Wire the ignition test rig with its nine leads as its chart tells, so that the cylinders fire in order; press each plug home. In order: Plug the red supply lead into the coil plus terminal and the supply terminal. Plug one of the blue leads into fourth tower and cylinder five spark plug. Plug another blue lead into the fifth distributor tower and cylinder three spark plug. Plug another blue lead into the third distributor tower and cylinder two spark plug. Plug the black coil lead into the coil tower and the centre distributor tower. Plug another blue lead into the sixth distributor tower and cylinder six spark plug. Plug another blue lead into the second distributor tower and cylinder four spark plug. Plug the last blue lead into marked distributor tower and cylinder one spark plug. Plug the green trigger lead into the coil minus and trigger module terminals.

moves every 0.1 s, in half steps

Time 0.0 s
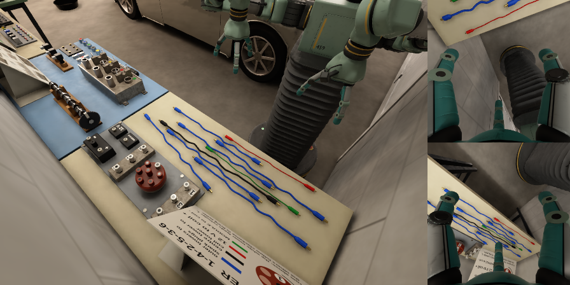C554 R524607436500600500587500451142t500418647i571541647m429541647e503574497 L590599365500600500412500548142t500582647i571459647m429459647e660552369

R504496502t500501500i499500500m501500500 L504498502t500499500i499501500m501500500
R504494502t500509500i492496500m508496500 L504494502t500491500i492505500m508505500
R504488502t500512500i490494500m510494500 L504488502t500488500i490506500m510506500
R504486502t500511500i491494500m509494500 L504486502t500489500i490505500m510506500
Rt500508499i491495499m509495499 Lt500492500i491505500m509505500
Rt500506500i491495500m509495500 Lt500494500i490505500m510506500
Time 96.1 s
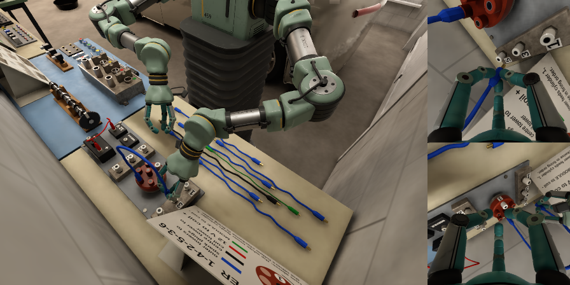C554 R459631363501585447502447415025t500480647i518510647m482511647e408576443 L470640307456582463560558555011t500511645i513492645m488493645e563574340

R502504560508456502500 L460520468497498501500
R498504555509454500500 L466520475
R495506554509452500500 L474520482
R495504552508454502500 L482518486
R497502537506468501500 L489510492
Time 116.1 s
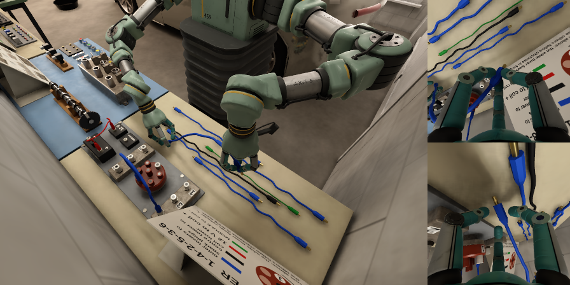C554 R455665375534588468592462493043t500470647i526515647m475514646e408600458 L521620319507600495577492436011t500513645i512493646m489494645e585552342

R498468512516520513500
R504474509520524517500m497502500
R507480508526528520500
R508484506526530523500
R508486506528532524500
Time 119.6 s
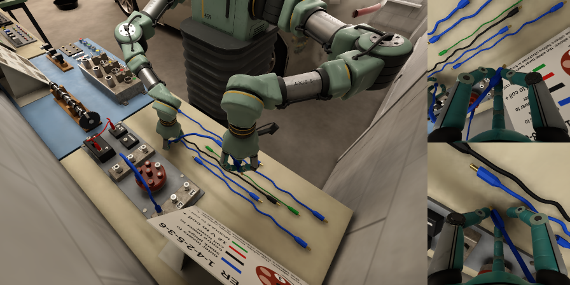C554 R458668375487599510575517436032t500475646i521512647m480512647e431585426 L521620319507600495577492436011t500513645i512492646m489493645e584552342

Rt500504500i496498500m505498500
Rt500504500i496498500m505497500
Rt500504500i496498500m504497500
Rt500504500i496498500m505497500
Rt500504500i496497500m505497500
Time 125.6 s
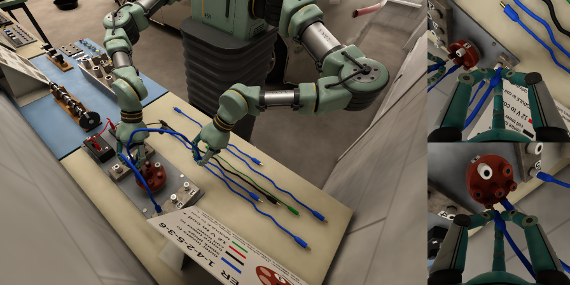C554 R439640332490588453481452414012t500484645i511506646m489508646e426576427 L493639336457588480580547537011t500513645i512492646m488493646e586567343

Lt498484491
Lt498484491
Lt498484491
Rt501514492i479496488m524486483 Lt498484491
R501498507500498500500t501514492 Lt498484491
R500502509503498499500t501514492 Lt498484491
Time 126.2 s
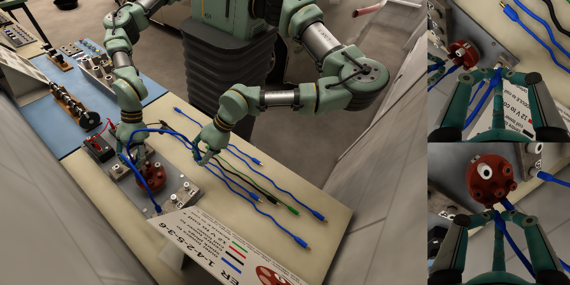C554 R439640332490588453480452414012t500485645i511506646m489508646e426576427 L493639336457588480580547537011t500513645i512492646m488493646e586567343

R500506509t501514493 Lt498484491
R499508506 Lt498484491
R502508505 Lt498484491
R500508504500498500500 Lt498485491
R502510505 Lt498485491
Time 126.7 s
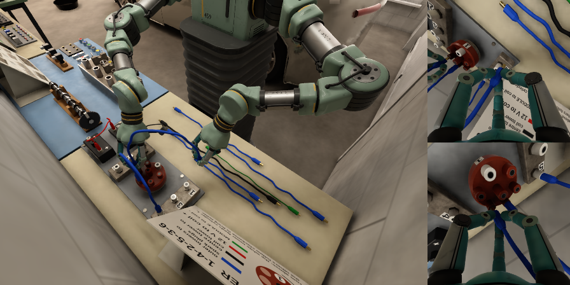C554 R439642333491589454481453414012t500485645i511506646m489508646e426577427 L493639336457588480580547537011t500513645i512492646m488493646e586567343

R500510504t501514493m525486483 Lt498485491
R500508504t501515492i477495487m526485481 Lt498485491
Rt501514492 Lt498485491
Rt501516491i474493484m528483478 Lt498485491
Rt501518489i472491481m531482475 Lt498485491
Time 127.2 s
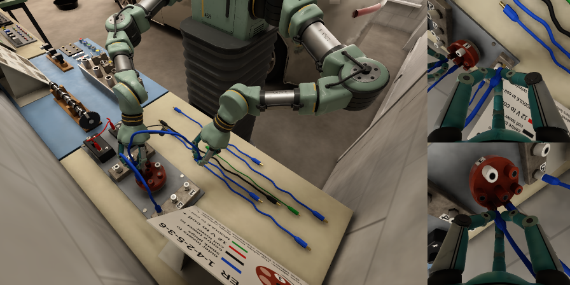C554 R439643333491588454481453414011t500486645i511507646m489508646e427578427 L493639336457588480580547537011t500513645i512492646m488493646e586567343

Rt501519489i471490480m532481474 Lt498485491m531507481
Rt501519489m531481474 Lt498485491
R500504504t501519489i470490479m532481473 Lt498485491
R502510505t501519489 Lt498485491
R502516505t501519489 Lt498485491
R500520504t502519489 Lt498485492
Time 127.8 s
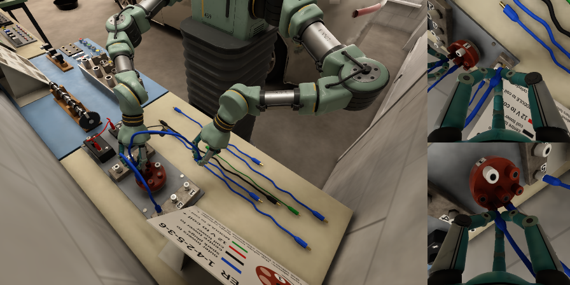C554 R439644333491588454481453414011t500486645i510507646m489509646e427579427 L493639336457588480580547537011t500513645i512492646m488492646e586567343

R500520504t502519489 Lt498485492
R500522504t502519489 Lt498485492
R502526505t502518489i471490480m532480472 Lt497485491
R500530504t502518490i471490481 Lt497485491
R500528504t502517490 Lt497485491m531507480
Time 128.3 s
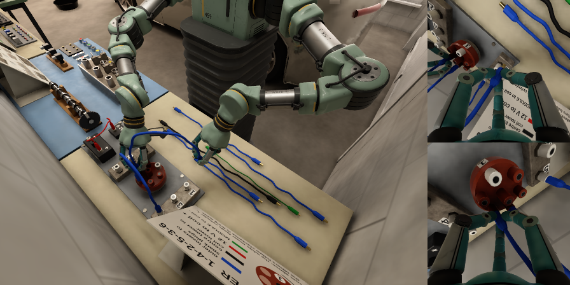C554 R439646333491588454481453414011t500487644i510508646m489510646e428581427 L494639337457588480580547537011t500513645i512492646m488493646e586568343

Rt500519488i473482477m529479476 Lt497485492
R500524504 Lt497485492m531507481
R500524504 Lt497485492
Lt497485492
Lt497485491i468516473
Lt497485491m531507480
Lt497485491
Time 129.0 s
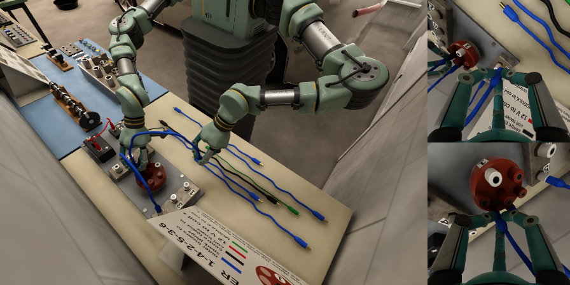C554 R439646333491588453481452414010t500488643i511507645m489510646e428581427 L494639337457588480580547537011t500513645i512492646m488492646e586568343

Lt497485491m531506481
R500516504 Lt497485491
R500508504 Lt497485492
R500498504 Lt497485492
R500492504 Lt497485492m530507481
R500490504 Lt497485492
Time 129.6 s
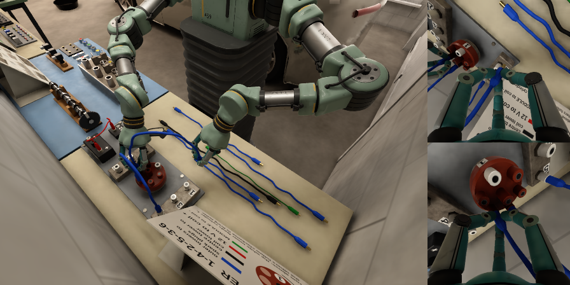C554 R439646333491588454481453414010t500486644i511506645m489508646e428580427 L493639336458588481580547537011t500513645i512492646m488492646e586568343

Ri472485479m530481477 Lt497485492
R502496505t500519489i474486481m528482479 Lt497485491m531507481
R502502505t500513494i482491489m519488488 Lt497485491
R502504505t500505498i493496496m508495496 Lt497485491
Rt500499500i501500500m499500500 Lt497485492
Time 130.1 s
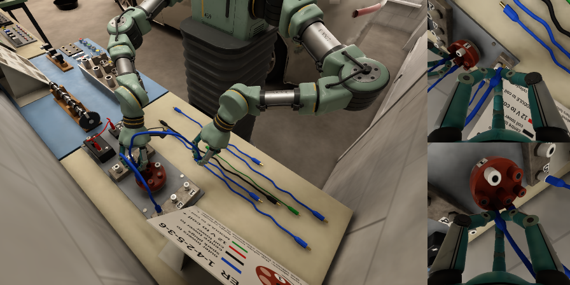C554 R439646333491588454481453414012t500485645i512506646m489509646e427580427 L494639337457588480580547537011t500513645i512492646m488492646e586567343

Rt500498500i501501500m499500500 Lt497486492
Ri501500499m498500499 Lt497486492
Rm499500499 Lt497486492
Rt500499500 Lt497486492
Lt497486492i468515473
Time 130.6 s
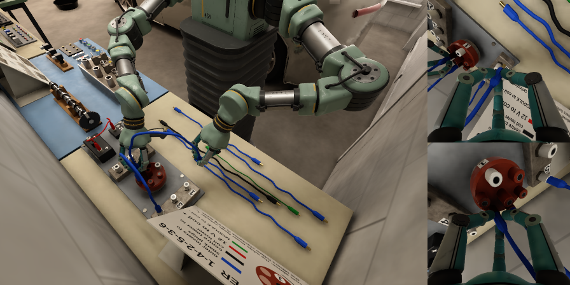C554 R439647333491589454481454413017t500483645i513507645m486510646e428581427 L493639336457588481580547537011t500513645i512492646m488492646e586567343

Rt500499499 Lt497486492
R502482510t500499500 Lt497486492m530506481
R502466517t500501500 L499496502500498500500t497486491
R505450530t500502500e469468511 L490494488499490502500t497486492
R507444542m502499500 L480490474498480504500t497486492
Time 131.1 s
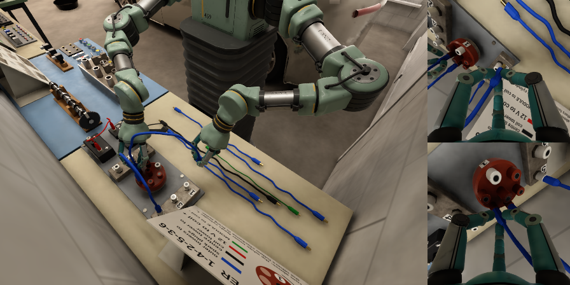C554 R440642335491588454481453414017t500484644i514507645m485511646e425578429 L493639335458588479579547539011t500513645i512492645m488492646e586567343

R515442558i499500500m503498499 L470488462497472505500t497486492
R521446572t500499501i502502501m498500500 L467488456497470505500t497486492
R534454586t500497501i503503501 L463490454497472505500t497486492e455500488
R546462597t500496501i504503501m496501500 L463494454498474504500t497486492
R555472601500498500500t500497502 L461498455498478504500t497486492
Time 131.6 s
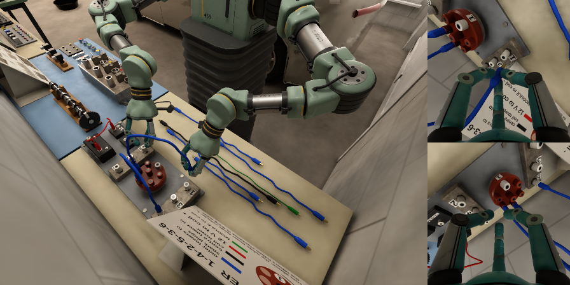C554 R446632351491588454481453414022t500481645i517510646m483510646e414571436 L486638325460587470568550553011t500513645i512492645m488492646e578568341

R558480600500494500500t500498501m498500500 L460502456498482504500t497486492
R551490592502486501500t500499501 L459510458498486504500t497486492
R538496583503478499500 L459516463t497486492
R521502576503470499500 L461518466t497486492
R507504569501462498500 L464520470498498499500t497486492
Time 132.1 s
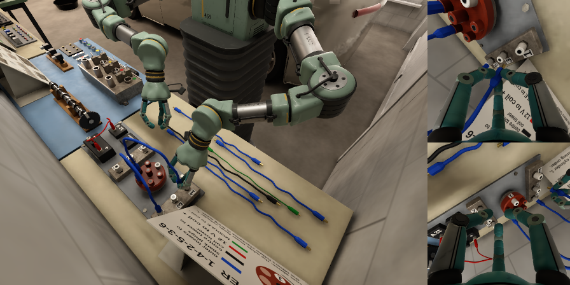C554 R455631369497588453493453412025t500480647i518510646m482510646e407569443 L477641316461586466563551558011t500513645i512492645m488492646e569570340

R497504566500458500500 L467520476t497486492
R493504562500454500500 L472518481t497486492
R491504561499454502500 L479516484t497486492
R490506558500454500500 L482514486t497486492
R493504544500468500500 L490510493499500502500t497486492
